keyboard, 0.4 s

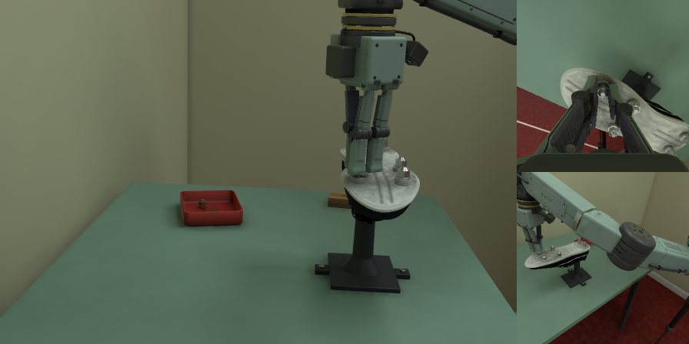R 130 179 783, 0 100 0, -45 0 89, 13. Base. Camera 399, 1 25 97, 100 -3 0

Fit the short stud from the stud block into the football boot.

> z15
